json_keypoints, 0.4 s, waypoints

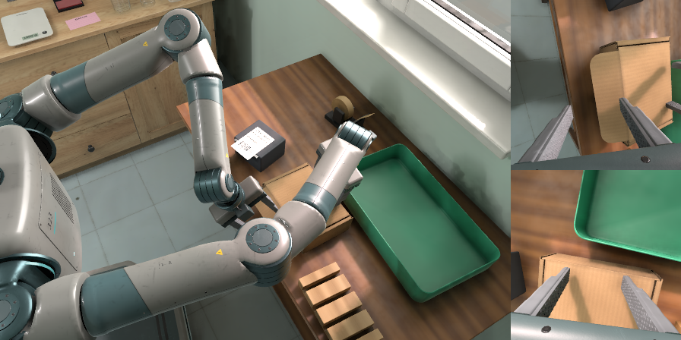R 768 0 86, -1 19 -98, 19 -96 -19, 88. L 564 -34 85, 44 9 -90, 88 17 44, 80. Camera 384 -560 1035, 18 57 -80, 95 -30 0
{"right": {"points": [769.6, -22.4, 204.1, 757.8, 52.1, 96.3, 778.5, -52.0, 76.2]}, "left": {"points": [511.5, -44.1, 192.9, 607.7, -25.0, 107.6, 519.8, -42.5, 63.2]}}

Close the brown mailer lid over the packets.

{"right": {"points": [768.9, -30.1, 171.0, 753.6, 52.5, 69.3, 773.4, -51.6, 40.9]}, "left": {"points": [517.2, -45.4, 190.4, 613.2, -26.2, 104.8, 525.2, -43.7, 60.6]}}
